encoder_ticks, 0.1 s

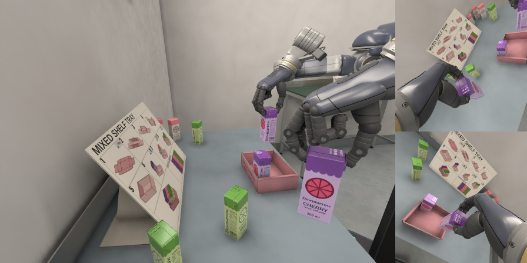R joints 18 88 -68 93 54 -96 62, 533 -26 1110, 0 0 -100, 100 6 0, 34, tips 15 21 124, 23 70 125, 6 70 125, -10 42 56, -22 41 51. L joints 49 82 -44 66 77 -94 -25, 584 335 1143, -1 0 -100, -82 58 0, 43, tips 16 -18 124, 24 -75 125, 7 -76 125, -10 -43 56, -22 -42 51. Torso joints 603. Base. Camera 774 585 1293, 1 -93 -37, -100 2 -7
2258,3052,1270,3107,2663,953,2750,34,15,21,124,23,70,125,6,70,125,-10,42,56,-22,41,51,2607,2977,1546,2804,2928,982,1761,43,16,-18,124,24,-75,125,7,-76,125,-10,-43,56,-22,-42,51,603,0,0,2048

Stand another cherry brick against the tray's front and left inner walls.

2148,3083,1264,3063,2661,920,2807,20,16,33,122,23,65,124,6,64,123,-10,42,56,-21,40,52,2608,2976,1546,2805,2928,983,1762,28,17,-30,122,23,-69,125,6,-69,123,-10,-43,56,-22,-42,50,604,0,0,2048
